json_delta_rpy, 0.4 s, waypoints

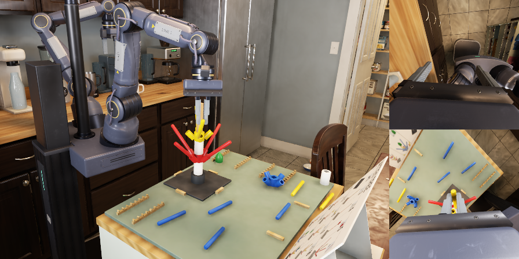R 87 -617 294, -11 -13 -99, -82 57 2, 11. L 250 250 407, 0 0 -100, 0 -100 0, 110. Base. Camera -527 -1265 580, 63 70 -33, 75 -66 2

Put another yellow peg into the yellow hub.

{"right": {"position": {"x": 14.2, "y": 4.6, "z": 0.5}, "rotation": {"roll": -0.1, "pitch": -0.4, "yaw": -0.5}, "grip": 0.00}, "left": {"position": {"x": 0.0, "y": 0.2, "z": 0.0}}}
